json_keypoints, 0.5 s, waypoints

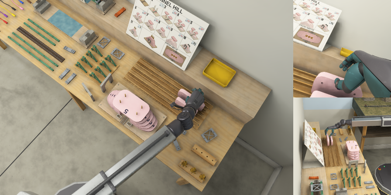R 1008 -57 110, 40 34 -85, 91 -7 40, 34, tips 15 23 122, 21 72 123, 4 71 123, -12 72 119, -28 72 107. Base. Camera 463 -206 1386, 27 23 -93, 66 -75 0
{"arm": {"points": [960.6, -98.6, 211.9, 983.7, -55.5, 99.1, 1032.8, -59.4, 120.5], "thumb": [15.4, 22.9, 121.7], "index": [20.8, 72.0, 123.0], "middle": [4.5, 71.1, 123.0], "ring": [-12.1, 72.2, 119.3], "little": [-28.0, 72.4, 107.4]}, "base": [0.0, 0.0, 0.000]}

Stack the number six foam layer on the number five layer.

{"arm": {"points": [958.1, -98.6, 175.7, 987.2, -56.7, 65.2, 1024.0, -59.9, 81.0], "thumb": [15.0, 25.0, 121.8], "index": [20.8, 62.0, 123.0], "middle": [4.3, 61.1, 123.0], "ring": [-12.1, 62.6, 119.3], "little": [-27.8, 67.1, 107.4]}, "base": [-0.1, -0.1, 0.000]}
